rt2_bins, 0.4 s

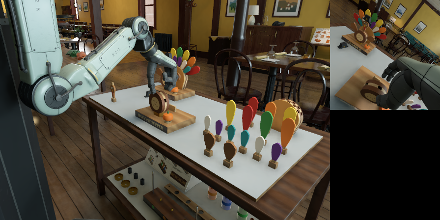R 338 332 162, 0 3 -100, 77 64 2, 54, tips 20 19 149, 31 92 150, 8 93 150, -13 49 77. Base. Camera 370 -538 420, -2 93 -38, 100 2 1

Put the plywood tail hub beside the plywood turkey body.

0 190 121 140 127 127 125 134 128 128 128 128 128 128 128 128 128 128 128 129 128 128 128
